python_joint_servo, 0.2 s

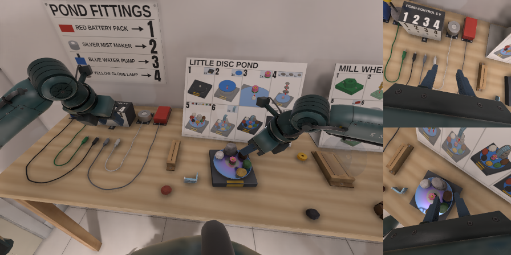R joints 91 51 -98 115 -102 57 20, 474 -125 86, 31 34 -89, 74 -68 0, 34. L joints 44 59 -29 122 58 -96 -138, 475 300 153, 50 0 -87, -1 -100 0, 45. Torso joints 334. Base. Camera 113 10 470, 75 9 -66, 12 -99 0
right.servo_j([1.585, 0.882, -1.716, 2.003, -1.779, 0.992, 0.351])
right.gripper.move(0.034)
left.servo_j([0.766, 1.025, -0.506, 2.132, 1.016, -1.678, -2.410])
left.gripper.move(0.045)
torso.move(0.334)
base.move(0.000, 0.000, 0.000)

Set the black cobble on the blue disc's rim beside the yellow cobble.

right.servo_j([1.605, 1.011, -1.694, 2.073, -1.656, 1.006, 0.120])
right.gripper.move(0.040)
left.servo_j([0.767, 1.025, -0.507, 2.132, 1.016, -1.679, -2.409])
